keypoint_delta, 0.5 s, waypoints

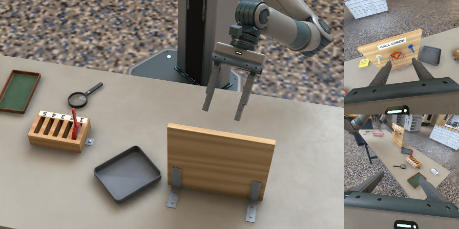R -454 1079 1451, 49 51 -70, -81 -3 -59, 128. L 129 1109 950, -30 62 -72, -92 2 39, 74. Camera 1322, 0 76 65, 100 0 0

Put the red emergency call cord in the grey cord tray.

R500500500500500500500500500 L490509474524504482533504510
